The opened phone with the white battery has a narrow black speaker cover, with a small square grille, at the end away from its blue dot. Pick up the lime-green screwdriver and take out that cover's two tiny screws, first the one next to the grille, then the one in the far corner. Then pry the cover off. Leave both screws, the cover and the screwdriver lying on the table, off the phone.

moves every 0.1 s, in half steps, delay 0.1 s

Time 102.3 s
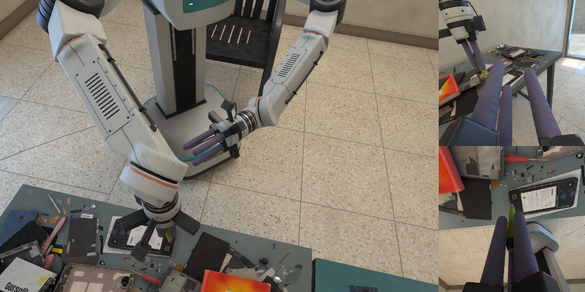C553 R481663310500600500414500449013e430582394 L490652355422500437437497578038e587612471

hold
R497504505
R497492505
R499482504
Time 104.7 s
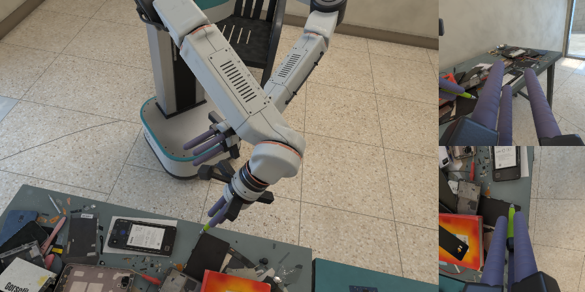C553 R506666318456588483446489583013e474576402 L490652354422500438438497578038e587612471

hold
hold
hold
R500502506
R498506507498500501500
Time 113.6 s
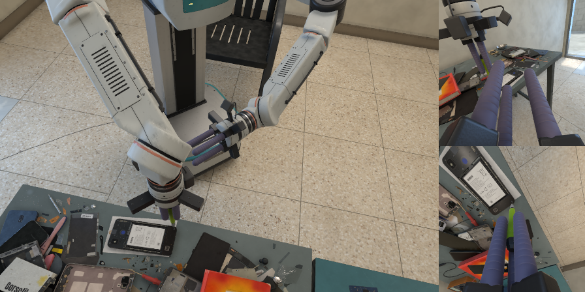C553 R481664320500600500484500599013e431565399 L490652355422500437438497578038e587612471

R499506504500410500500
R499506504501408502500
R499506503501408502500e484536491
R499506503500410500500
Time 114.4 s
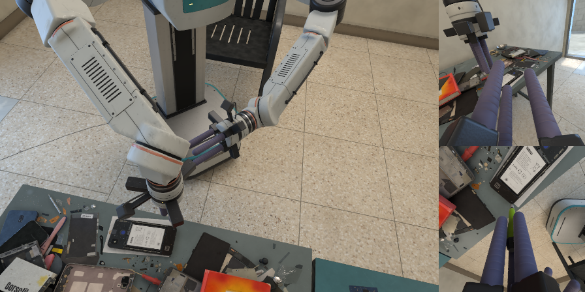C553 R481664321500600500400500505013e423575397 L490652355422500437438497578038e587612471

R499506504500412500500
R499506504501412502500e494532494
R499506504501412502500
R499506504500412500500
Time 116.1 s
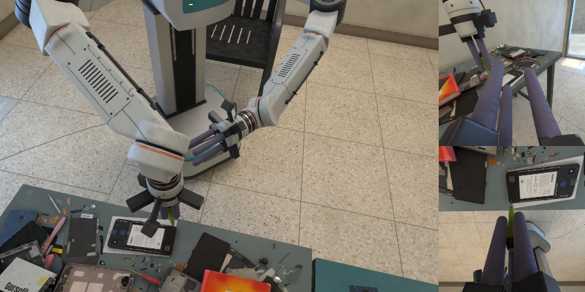C553 R481662321500600500413500450013e420578396 L490652355422500437437497578038e588612472

R499496504500586500500
R501496504500586500500e517490501
R501496504500586500500
R499498503500586500500
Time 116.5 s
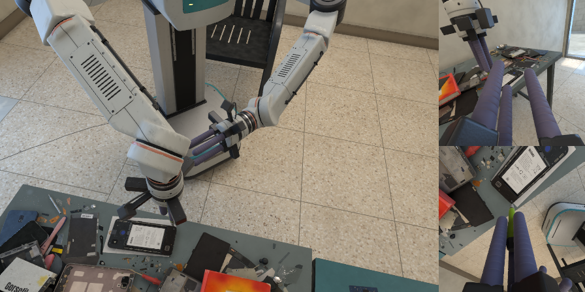C553 R481662321500600500401500514013e423574397 L490652355422500438438497578038e588612471

R501496502500588500500
R501496504499590498500
R501496504499590498500e522488501
R499496504500590500500
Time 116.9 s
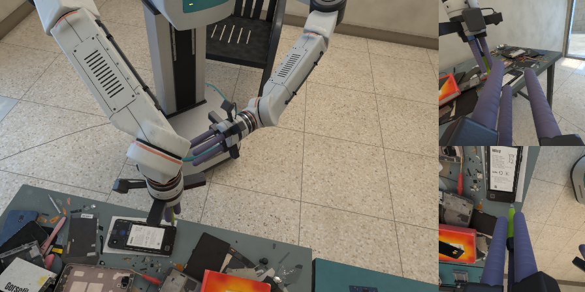C553 R481662321500600500432500573013e426569398 L490652354422500438438497578038e587612471

R499498503500590500500
R501498502500590500500
R501496504500590500500
R499496504500590500500e530492502
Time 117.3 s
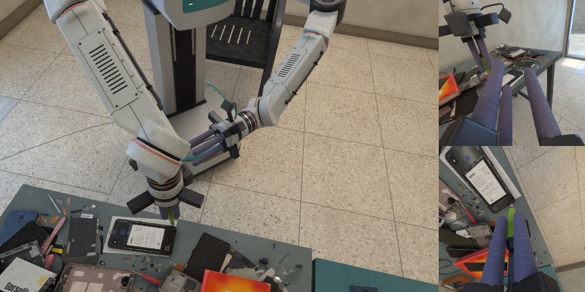C553 R481662321500600500495500600013e431564400 L490652354422500438438497578038e588612471

R499496504500592500500
R501496502500594500500
R501496502500594500500
R501498504500594500500
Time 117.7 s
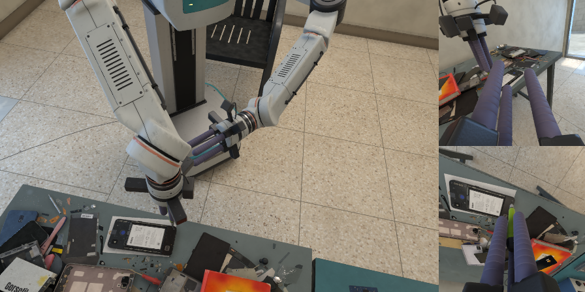C553 R481662321500600500561500579013e438560402 L490652354422500437438497578038e588612471

R501498504499594498500e530496502
R499496503500592500500
R499496503500594500500
R501498504500594500500
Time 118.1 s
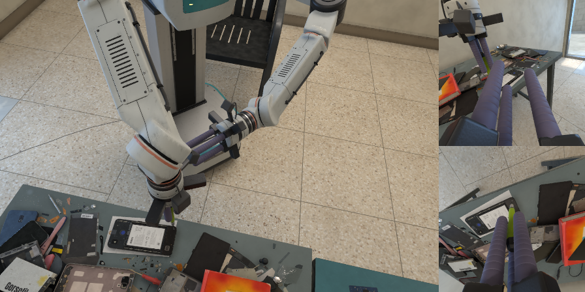C553 R481662321500600500598500518013e444557403 L490652354422500437438497578038e588612471

R501498504500594500500
R499496504500594500500
R499496504500594500500
R501496502500594500500
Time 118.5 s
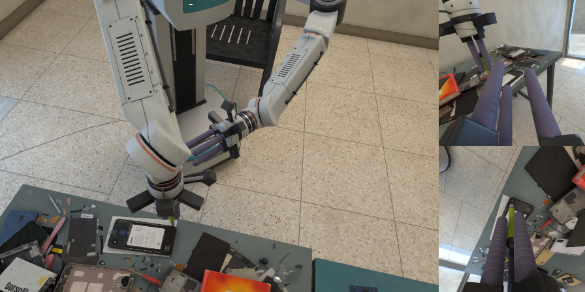C553 R481662321500600500586500448013e453555406 L490652354422500437438497578038e588612471

R501498502500592500500e530510501
R499498504500592500500
R499498504500590500500
R501498504500590500500
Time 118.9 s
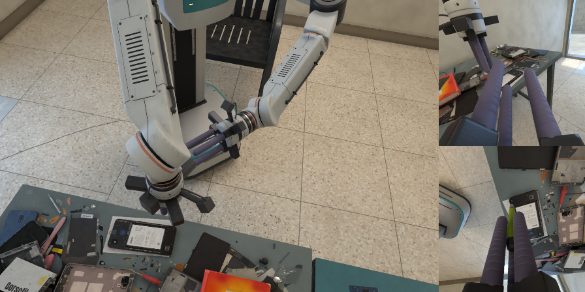C553 R481662321500600500531500405013e459555407 L490652354422500437438497578038e587612471

R501498504500590500500
R501496502500590500500
R499496503500590500500
R499498504500588500500e549522507
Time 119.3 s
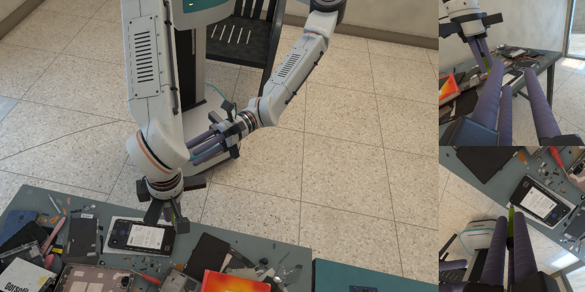C553 R481662321500600500463500407013e466555409 L490652354422500437438497578038e587612471

R501498504500558500500
hold
R499496503500504500500
hold
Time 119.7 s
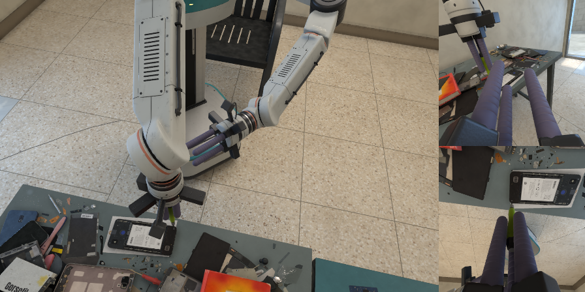C553 R481662321500600500427500432013e473557411 L490652355422500437438497578038e587612471

hold
R501500504498498501500
R501504504
R501506502
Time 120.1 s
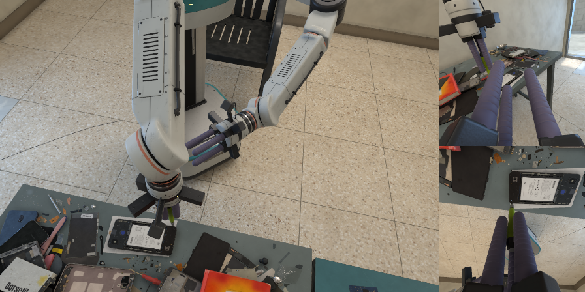C553 R481663321500600500427500432013e473557411 L490652354422500438438497578038e587612471

R501504502
R501504502
R501506504501494502500
R501508504501462502500
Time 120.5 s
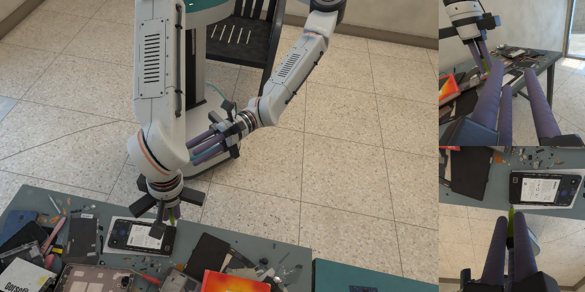C553 R481663321500600499427500432013e473558411 L490652355422500437438497578038e587612471

R499508504500430500500
R499508504502416499500e482506489
R499508504502412499500e481508487
R499508504500412500500
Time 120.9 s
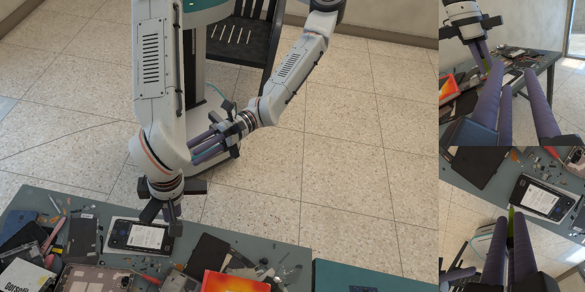C553 R481663320500600499463499407013e470557410 L490652355422500438438497578038e587612471

R499508504500410500500
R497508505502408499500
R497508505502408499500
R497508505501408502500
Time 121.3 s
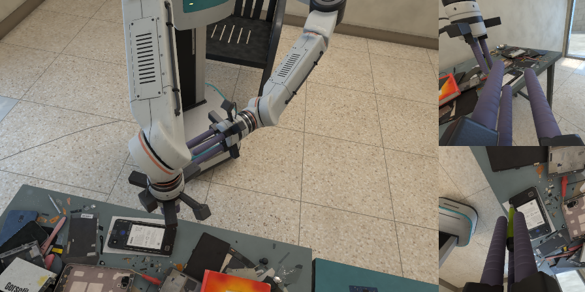C553 R481663320500600499530499405013e465556408 L490652355422500437438497578038e587612471

R500506506501408502500
R500506506503408501500
R497508505502406499500
R497506505502404499500
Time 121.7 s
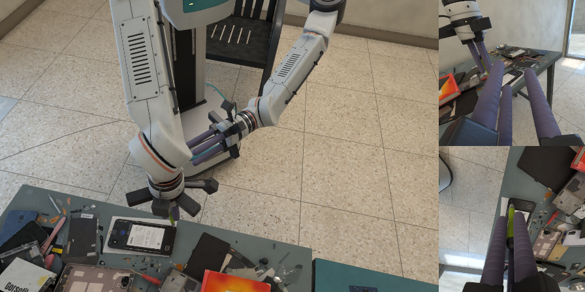C553 R481663321499600499584500446013e458555407 L490652355422500437438497578038e587612471

R497506505501404502500
R499506504501404502500
R499506504503404501500
R499506504502404499500
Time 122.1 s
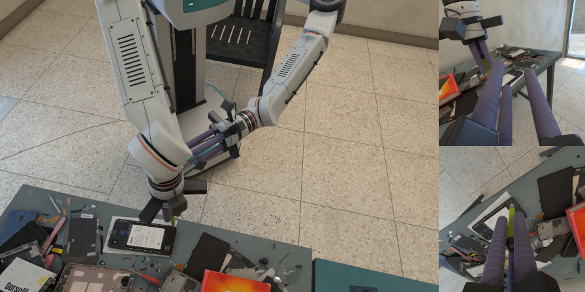C553 R481663321500600499599501515013e451556405 L490652355422500437438497578038e587612471

R497506505500404500500
R497506505500404500500
R499506504501404502500
R499506503501404502500e466532482
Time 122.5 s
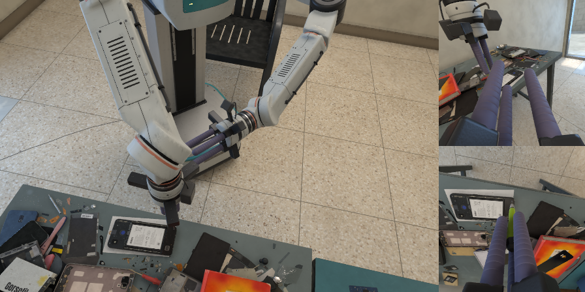C553 R481663321500600499564501577013e443558403 L490652355422500437438497578038e587612471

R497506503501404502500
R497506503502404499500
R499506504500406500500
R499506504500406500500
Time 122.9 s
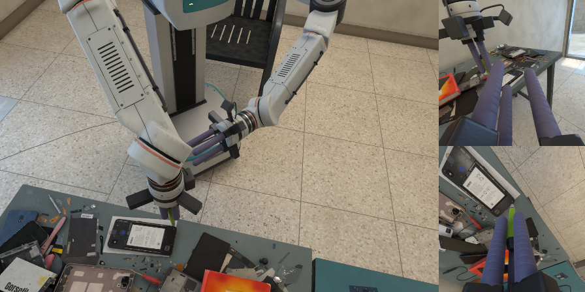C553 R481663321500600500496500600013e435562400 L490652355422500437437497578038e587612471

R499506504501404502500
R497506505501406502500
R497506505500408500500
R497506503500408500500
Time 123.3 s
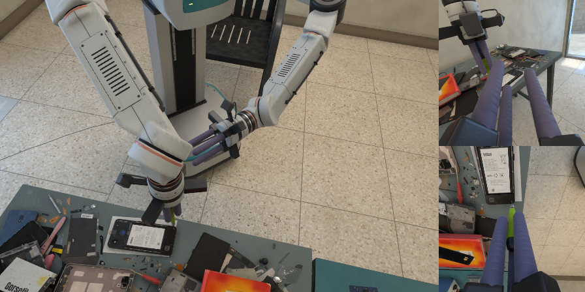C553 R481663321499600499432500573013e430566399 L490652355422500437438497578038e587612471

R499506503500408500500e484534489
R499506503501408502500
R499506504501410502500
R499506504500412500500
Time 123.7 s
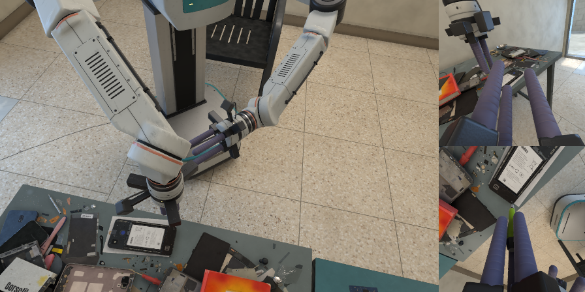C553 R481663321500600500401500512013e425571398 L490652355422500437438497578038e587612471

R497506505500412500500
R497506503500412500500e489532491
R499506503501420502500
R499506503503440501500
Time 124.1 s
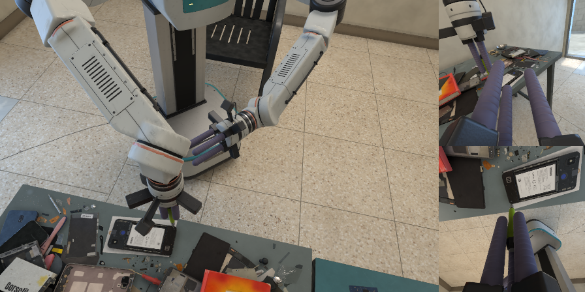C553 R481663321500600499414499448013e422575397 L490652355422500437438497578038e587612471

R499506504500458500500
R499506504500464500500
R499506504500464500500
R499506504500464500500e497526492
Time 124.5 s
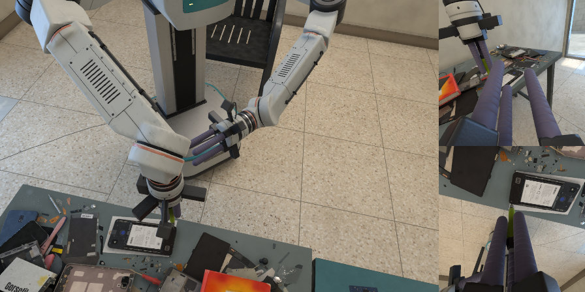C553 R481663321500600499439499421013e421578396 L490652355422500437438497578038e587612471

R499506504500466500500e490540491
hold
R497506503502494499500
hold
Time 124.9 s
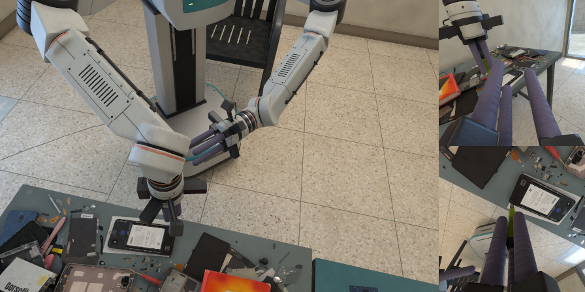C553 R481664321500600499457499410013e418582395 L490652355422500437437497578038e587612471

hold
R499496504
R499488504501506502500
R499486503500536500500
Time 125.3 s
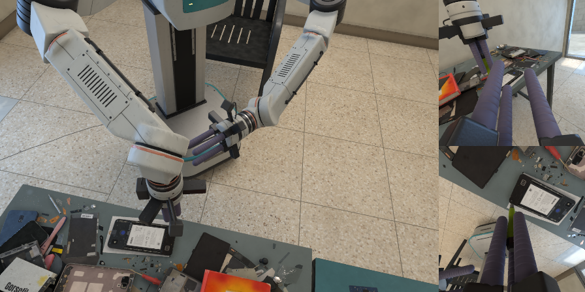C553 R481663321500600500458500409013e418582395 L490652355422500437438497578038e587612471

R501490504498570501500
R501496504500584500500e515488501
R501496502500586500500
R499498503500586500500
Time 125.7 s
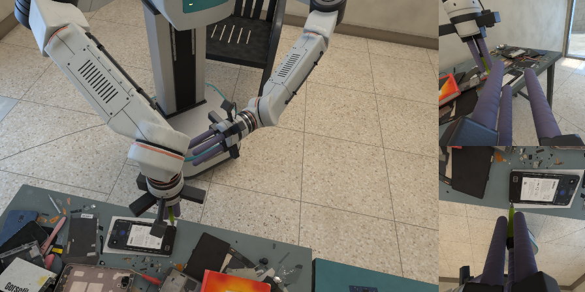C553 R481662321500600500423500436013e419579396 L490652355422500438438497578038e588612472

R501496504500586500500e517488501
R501496504500586500500
R499496503500586500500
R501496504500586500500
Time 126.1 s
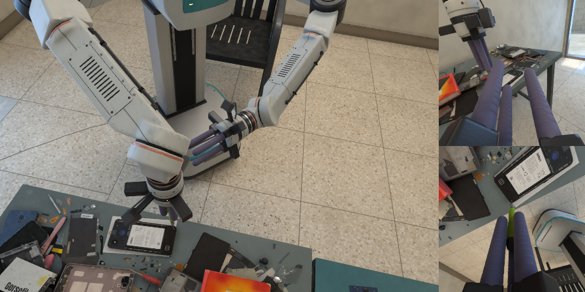C553 R481662321500600500400500497013e422575397 L490652354422500438438497578038e588612471

R501496504500586500500e522488501
R499498503500588500500
R499498503500590500500
R501496504500590500500
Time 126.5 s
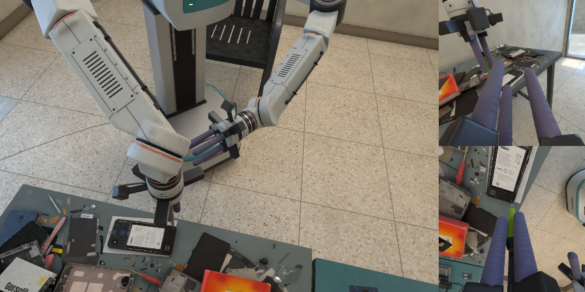C553 R481662321500600500420500560013e425570398 L490652354422500438438497578038e588612471

R501496504500590500500e526488502
R499496504500590500500
R499496503500590500500
R501496502500590500500
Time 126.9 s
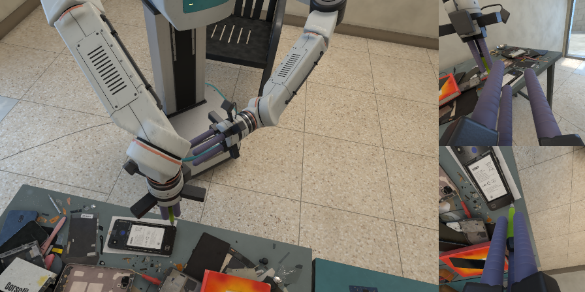C553 R481662321500600500477500597013e429566399 L490652355422500437438497578038e588612471

R501498502500590500500e530492502
R501498504500592500500
R499496504500594500500
R501496504500594500500
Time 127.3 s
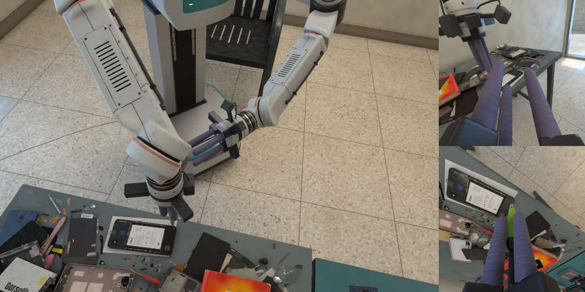C553 R481662321500600500546500589013e435561401 L490652354422500437438497578038e588612471

R501496504500594500500
R501496502498594501500e533496504
R499498503500592500500
R499498503500594500500
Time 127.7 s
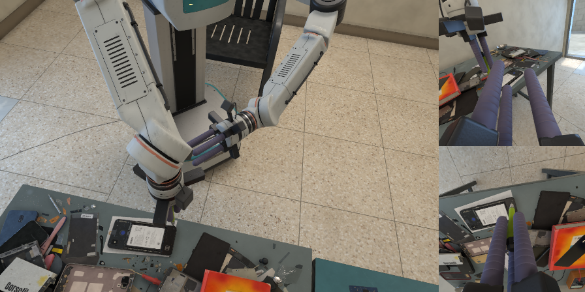C553 R481662321500600500593500536013e442558403 L490652354422500437438497578038e588612471

R499496503500594500500
R501496504500594500500
R501496504500594500500
R501498504498592501500
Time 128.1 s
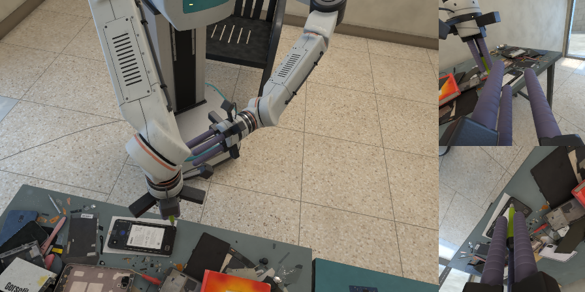C553 R481662321500600500594500465013e450556405 L490652354422500438438497578038e588612471

R501498504498592501500
R499496504500594500500
R499496503500592500500
R499498503500590500500
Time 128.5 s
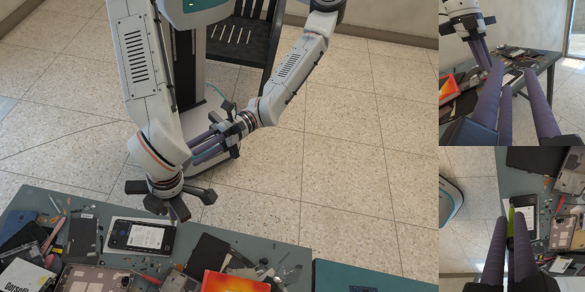C553 R481662321500600500547500412013e458554407 L490652355422500438438497578038e588612471

R501498504500590500500
R501498504500590500500e525512500
R499496503500590500500
R499496503500590500500
